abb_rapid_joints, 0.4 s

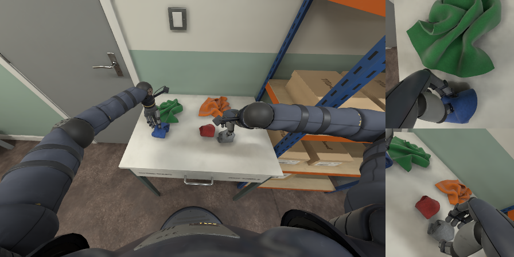R joints 80 59 -90 135 -135 78 -102, 453 -181 963, 0 0 -100, 100 5 0, 35, tips 15 22 124, 21 72 125, 4 71 125, -13 72 122, -27 74 109. L joints 71 20 -79 53 76 -85 58, 602 136 840, -59 -28 -76, -68 -33 65, 1, tips 9 -40 123, 23 -53 125, 5 -59 127, -13 -49 122, -28 -51 109. Torso joints 703. Base. Head -5 52. Camera 125 -7 1408, 61 -5 -79, -9 -100 0
T_ROB_R: MoveAbsJ [80.2,58.9,-89.6,134.7,-135.4,78.2,-102.2], vmax, fine, tool0;
T_ROB_R: g_MoveTo 34.5;
T_ROB_R: Set_thumb [15.1,21.8,124.3];
T_ROB_R: Set_index [21.0,71.7,125.3];
T_ROB_R: Set_middle [4.1,71.1,125.3];
T_ROB_R: Set_ring [-12.6,71.8,121.5];
T_ROB_R: Set_little [-27.3,74.1,109.0];
T_ROB_L: MoveAbsJ [70.7,19.8,-78.9,53.2,75.6,-84.9,58.2], vmax, fine, tool0;
T_ROB_L: g_MoveTo 1.2;
T_ROB_L: Set_thumb [9.2,-39.9,123.2];
T_ROB_L: Set_index [23.0,-53.2,125.2];
T_ROB_L: Set_middle [4.9,-59.0,127.0];
T_ROB_L: Set_ring [-12.6,-48.9,121.9];
T_ROB_L: Set_little [-27.9,-50.8,109.3];
Set_torso [703.4];
Set_base [0.0,0.0,0.0];
Set_head [-5.0,52.0];

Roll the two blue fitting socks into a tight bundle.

T_ROB_R: g_MoveTo 34.8;
T_ROB_R: Set_thumb [15.2,21.9,124.3];
T_ROB_R: Set_index [21.2,72.4,125.6];
T_ROB_R: Set_ring [-12.5,71.4,121.5];
T_ROB_R: Set_little [-27.8,73.3,109.4];
T_ROB_L: MoveAbsJ [70.2,18.4,-78.3,49.4,76.5,-85.0,57.2], vmax, fine, tool0;
T_ROB_L: g_MoveTo 0.2;
T_ROB_L: Set_thumb [19.5,-73.2,105.9];
T_ROB_L: Set_index [19.4,-34.5,115.9];
T_ROB_L: Set_middle [5.0,-43.8,119.9];
T_ROB_L: Set_ring [-12.5,-48.5,121.7];
Set_head [-4.9,52.0];
